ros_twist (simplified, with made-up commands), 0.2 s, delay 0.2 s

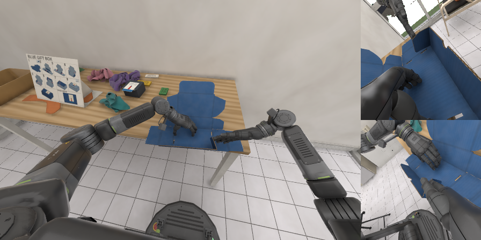R 365 -159 893, -81 38 -45, 55 75 -36, 31, tips 55 104 74, 27 145 96, 6 156 100, -17 145 98, -40 123 85. L 480 63 817, 1 -1 -100, -14 99 -1, 81, tips 16 1 124, 21 -94 125, 4 -96 125, -12 -95 122, -27 -94 107. Base. Head 10 45. Camera 98 13 1358, 66 12 -74, 17 -99 -1

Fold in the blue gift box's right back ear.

right_twist: {linear: {x: 0.097, y: -0.081, z: -0.017}, angular: {x: 0.00, y: 0.03, z: -0.57}}
right_gripper: {position: 0.031}
right_thumb: {thumb_x: 0.000, thumb_y: 0.000, thumb_z: 0.000}
right_index: {index_x: 0.000, index_y: 0.000, index_z: 0.000}
right_middle: {middle_x: -0.004, middle_y: -0.008, middle_z: 0.004}
right_ring: {ring_x: 0.000, ring_y: 0.000, ring_z: 0.000}
right_little: {little_x: 0.000, little_y: 0.000, little_z: 0.000}
left_twist: {linear: {x: -0.002, y: -0.001, z: 0.001}, angular: {x: 0.00, y: 0.00, z: 0.00}}
left_gripper: {position: 0.083}
left_thumb: {thumb_x: -0.005, thumb_y: -0.003, thumb_z: 0.001}
left_index: {index_x: 0.000, index_y: 0.000, index_z: 0.000}
left_middle: {middle_x: 0.000, middle_y: 0.000, middle_z: 0.000}
left_ring: {ring_x: 0.000, ring_y: 0.000, ring_z: 0.000}
left_little: {little_x: 0.000, little_y: 0.000, little_z: 0.000}
cmd_vel: {linear: {x: 0.000, y: 0.000}, angular: {z: 0.00}}
head: {pan: 0.00, tilt: 0.00}
